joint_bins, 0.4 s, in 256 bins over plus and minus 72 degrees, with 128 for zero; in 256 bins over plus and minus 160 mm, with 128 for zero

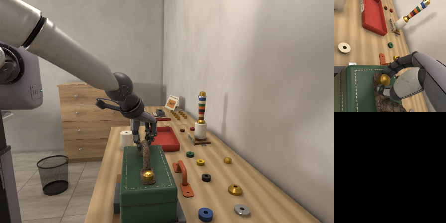R joints 139 57 19 111 122 22 158, 484 -198 943, 0 0 -100, 73 68 0, 25, tips 12 21 104, 20 57 105, 5 58 105, -8 34 55. Torso joints 793. Base. Camera 454 -783 1168, 17 96 -21, 99 -17 2

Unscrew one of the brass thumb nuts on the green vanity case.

128 128 128 128 128 128 128 48 129 132 128 128 124 128 128 125 128 128 128 128 128 128 128 128
